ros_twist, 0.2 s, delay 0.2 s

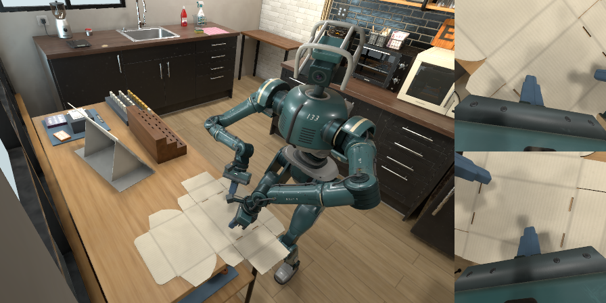R 414 -39 43, 43 21 -88, 42 -91 -1, 0. L 507 82 46, 26 -33 -91, -81 -58 -2, 0. Base. Camera 970 539 875, -53 -60 -60, -78 62 7

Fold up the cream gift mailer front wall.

right_twist: {linear: {x: -0.181, y: 0.101, z: -0.006}, angular: {x: -0.02, y: 0.06, z: -0.59}}
right_gripper: {position: 0.000}
left_twist: {linear: {x: 0.134, y: -0.072, z: 0.003}, angular: {x: 0.18, y: 0.12, z: -1.15}}
left_gripper: {position: 0.000}
cmd_vel: {linear: {x: 0.000, y: 0.000}, angular: {z: 0.00}}
